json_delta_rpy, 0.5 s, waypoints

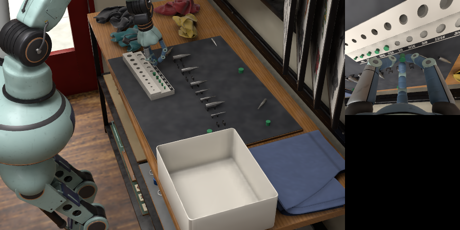R 449 210 77, 20 -5 -98, 71 69 11, 11, tips 0 -14 147, 12 7 146, -10 5 145. Base. Camera -45 -1430 1151, 25 74 -62, 94 -34 -3

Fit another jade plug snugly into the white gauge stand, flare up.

{"arm": {"position": {"x": -19.8, "y": -8.4, "z": -14.8}, "rotation": {"roll": -0.2, "pitch": 0.5, "yaw": -4.6}, "grip": 0.00, "thumb": {"thumb_x": 0.0, "thumb_y": 3.3, "thumb_z": -1.5}, "index": {"index_x": -2.7, "index_y": -3.3, "index_z": -1.5}, "middle": {"middle_x": 0.1, "middle_y": -0.1, "middle_z": 0.0}}, "base": {"forward": 0.0, "left": -0.2, "turn_left": 0.0}}
